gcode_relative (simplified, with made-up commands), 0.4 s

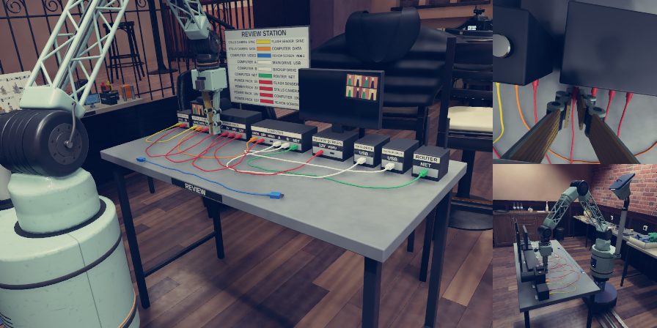R 774 275 47, -1 -1 -100, -1 -100 1, 10. Base. Camera -251 -874 466, 67 65 -36, 67 -74 -8

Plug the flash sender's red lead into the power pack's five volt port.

G91 G1 X0.8 Y0.2 Z-0.8 A0.0 B0.0 C0.0 S0.5
